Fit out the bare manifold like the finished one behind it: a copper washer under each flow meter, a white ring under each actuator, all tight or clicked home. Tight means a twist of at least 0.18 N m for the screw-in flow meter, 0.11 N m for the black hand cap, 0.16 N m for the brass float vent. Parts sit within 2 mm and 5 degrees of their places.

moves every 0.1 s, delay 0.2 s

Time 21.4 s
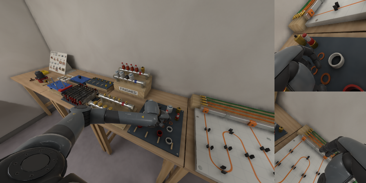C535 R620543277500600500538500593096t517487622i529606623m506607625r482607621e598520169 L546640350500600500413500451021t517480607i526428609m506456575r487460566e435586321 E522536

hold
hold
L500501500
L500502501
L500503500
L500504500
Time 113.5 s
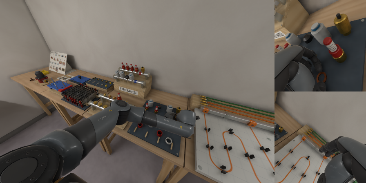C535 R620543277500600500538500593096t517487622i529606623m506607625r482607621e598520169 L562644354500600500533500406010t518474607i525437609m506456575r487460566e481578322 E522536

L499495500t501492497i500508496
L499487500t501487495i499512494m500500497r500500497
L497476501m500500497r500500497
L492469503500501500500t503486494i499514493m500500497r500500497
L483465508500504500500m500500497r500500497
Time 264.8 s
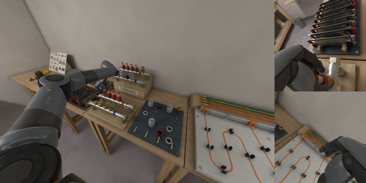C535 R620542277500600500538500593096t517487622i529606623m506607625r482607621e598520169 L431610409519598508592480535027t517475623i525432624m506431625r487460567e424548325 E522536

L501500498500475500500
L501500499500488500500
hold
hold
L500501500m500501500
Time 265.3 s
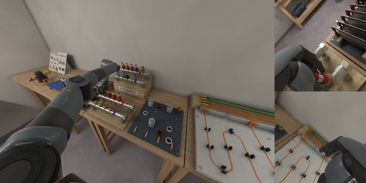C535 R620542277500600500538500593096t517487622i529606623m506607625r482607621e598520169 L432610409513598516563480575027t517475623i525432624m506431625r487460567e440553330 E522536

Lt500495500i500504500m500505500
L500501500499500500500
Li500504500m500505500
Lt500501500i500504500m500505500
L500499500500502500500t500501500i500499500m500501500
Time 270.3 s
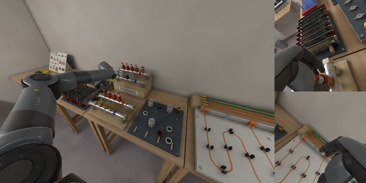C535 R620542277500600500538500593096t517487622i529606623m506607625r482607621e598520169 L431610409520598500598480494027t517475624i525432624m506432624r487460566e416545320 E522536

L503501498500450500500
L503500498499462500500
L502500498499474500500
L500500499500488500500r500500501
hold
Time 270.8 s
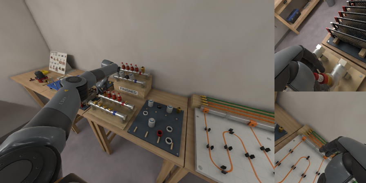C535 R620542277500600500538500593096t517487622i529606623m506607625r482607621e598520169 L432611409514598514567480571027t517475624i525432624m506431624r487460566e437553329 E522536

hold
hold
hold
Lt500499500m500501500
Lt500495500i500504500m500505500
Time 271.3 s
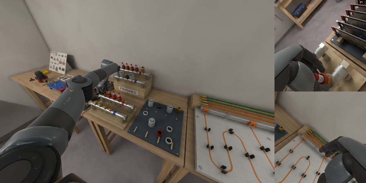C535 R620542277500600500538500593096t517487622i529606623m506607625r482607621e598520169 L432611409513598515563480575027t517475624i525432624m506431624r487460567e442554331 E522536

L500500499
Lt500495500i500504500m500505500
L500500500t500501500i500504500m500505500
L500500500500502500500i500499500m500505500
Re500500501 L500500501500513500500t500495499i500501500m500501500e480491496
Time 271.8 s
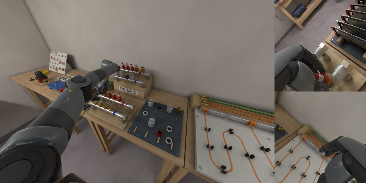C535 R620542277500600500538500593096t517487622i529606623m506607625r482607621e598520169 L432611409513598515563480575019t517472624i525435624m506437624r487460567e442554330 E522536

L499500501500527500500t501488497i500504499m500504498r500500498
L497501502500541500500t501482495i499508498m500507496r500500497
L497500503500549499500
L498500503500553499500t502483495i499508497m500509496r500500497
L498500503500554499500t503482494r500500497e465487480
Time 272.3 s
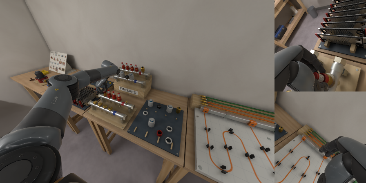C535 R620542277500600500538500593096t517487622i529606623m506607625r482607621e598520169 L432611409518598507591481537017t516470623i525436625m506437625r487460565e429549327 E522536

L499500503501554499500r500500497
L500500503501553499500r500500497
L500500503500554500500
L500500503500553500500r500499497
L501500503500553499500e485492485
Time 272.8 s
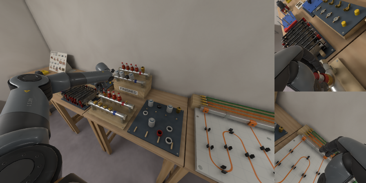C535 R620542277500600500538500593096t517487622i529606623m506607625r482607621e598520169 L432611409516598488579480442017t517470623i525436624m506438624r487460560e411544317 E522536

L501500503500553499500
L502500502500553499500r500499498
L503500501500551499500
L503500501500549499500
L503500500500549499500
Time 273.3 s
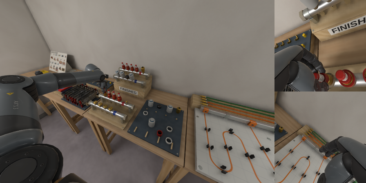C535 R620542277500600500538500593096t517487622i529606623m506607625r482607621e598520169 L432611409498598480493480402017t517470623i525436624m506438624r487458557e404542310 E522536

L503500500499550499500
L503500500499551500500
L502500500500544500500
L502500500500533500500
L501500500499520500500
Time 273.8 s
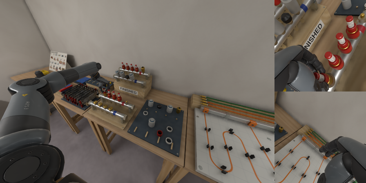C535 R620542277500600500538500593096t517487622i529606623m506607625r482607621e598520169 L432611410483598490417480447017t517470623i525436624m506438624r487458556e410548316 E522536

L501500500499509500500
Le505496502
hold
hold
Lt501483495m500507497r500499500
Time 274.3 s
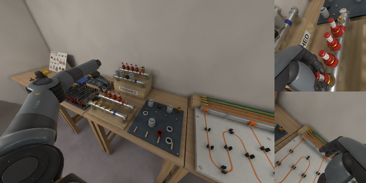C535 R620542277500600500538500593096t517487622i529606623m506607625r482607621e598520169 L432611410482598494406481470017t518470623i525436624m506438624r487458556e417550321 E522536

L501500500500498501500t500492498i500503499m500503499
L501500500500495501500t500501500i500499500m500499500r500501500
L501500500499485501500r500501500
L501500501499473501500t500501500i500498500m500498500
L500500500500461501500t501501500i500497500m500497500
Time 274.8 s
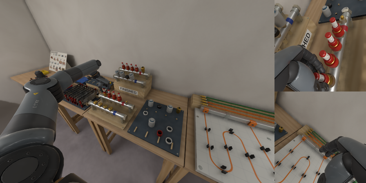C535 R620542277500600500538500593096t517487622i529606623m506607625r482607621e598520169 L432611410482598493409481464019t517472623i525436624m506438624r486458556e416550321 E522536

L499499499500452501500t501501500m500497500
L499499499501450500500i500499500
L498500501501451500500i500501500
L498501501500451500500i500500501m500497500r500501503
L498500501500450500500r500501505e500494499
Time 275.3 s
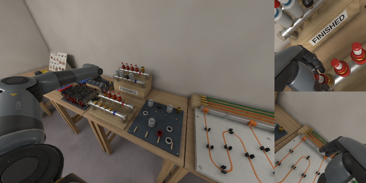C535 R620542277500600500538500593096t517487622i529606623m506607625r482607621e598520169 L432611409492598481463480409024t517475624i525433624m506434624r487458556e406544312 E522536

L497500500501448500500i500499500r500501508
L498500499501448500500t499500500i500499500
L499500499500447500500r500500504
L499500499500446500500r500500502e519503517
L500500499500447500500r500500502
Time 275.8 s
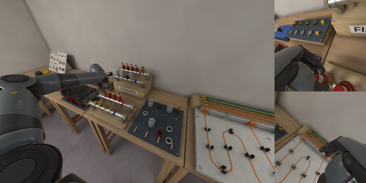C535 R620542277500600500538500593096t517487622i529606623m506607625r482607621e598520169 L432611409511598484554480418026t517475624i525432625m506432624r487459564e406542312 E522536

L500499499500446500500
L500500498499446500500
L500500497499447500500
L501501497499447500500e538509520
L502501498499447500500
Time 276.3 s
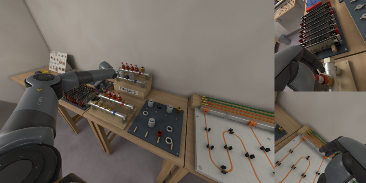C535 R620542277500600500538500593096t517487622i529606623m506607625r482607621e598520169 L431611409520598501598480503027t516475624i525432625m506432624r487459567e418546321 E522536

L503500498500454501500
L502501498500467501500
L501500499500480500500
hold
L499500500500499500500
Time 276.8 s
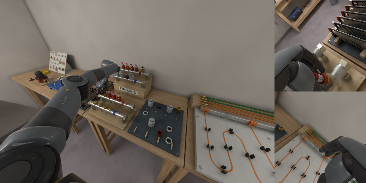C535 R620542277500600500538500593096t517487622i529606623m506607625r482607621e598520169 L432611409513598515565480573027t516475624i525432625m506432624r487459567e438552330 E522536

L499500500
Lt500499500i500501500
Lt500495500i499506500m500504500
L499499500
L498499500t500495500i499506500m500504500
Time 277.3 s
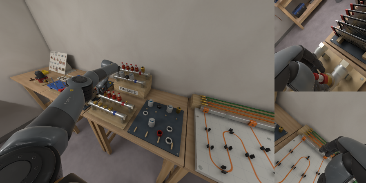C535 R620542277500600500538500593096t517487622i529606623m506607625r482607621e598520169 L432611409512598515563480575026t517474624i525432625m506432624r487459567e442553330 E522536

Lt501500500i500501500m500504501
L499500501500508500500m500504500
L499500502500521500500t501497499i500503499m500500499
L499500502500535500500t501482495i499511497m500507496r500500499
L499500502500547499500t503469488i499517494m500514493r500500497e458484486
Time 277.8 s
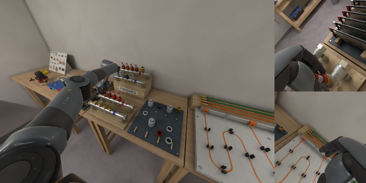C535 R620542277500600500538500593096t517487622i529606623m506607625r482607621e598520169 L431611409514598514570480569020t517473624i525436625m506436625r487459567e440552330 E522536

L499500502500553499500t505462482i498520492m500519491
L500500502500554500500r500500497
L500500502500555500500r500500497
L501500502500555499500t505463483r500500497e469489478
L501500501500555498500r500500497
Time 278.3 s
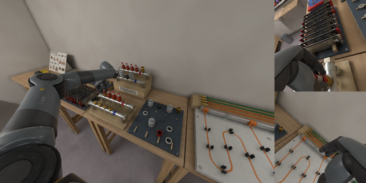C535 R620542277500600500538500593096t517487622i529606623m506607625r482607621e598520169 L432611410518598497597481485015t517470623i525440624m506436624r487459563e420546322 E522536

L501500501500555498500
L501500501500555499500r500499497
L501500500499555499500
L501500500499554499500
L501500500499552498500r500499498e498499497
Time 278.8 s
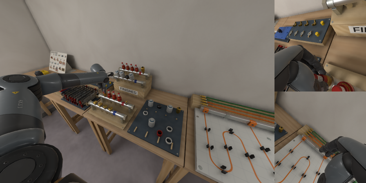C535 R620542277500600500538500593096t517487622i529606623m506607625r482607621e598520169 L433611410506598482535481408016t517470623i525440624m506436624r487459559e406543312 E522536

L501500499499546498500
L501500499500535499500
L501500500499526499500
L500500500499519499500
L500500500499515500500
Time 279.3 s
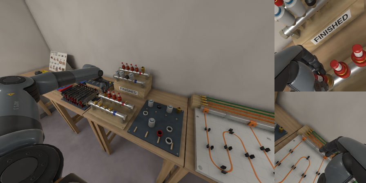C535 R620542277500600500538500593096t517487622i529606623m506607625r482607621e598520169 L433611409491598484455481413015t517470623i525440624m506436624r486458556e405543311 E522536

L500500501499513500500
L500500501499512500500
L500500501499508500500
L500500501498505500500
L500500501499505500500
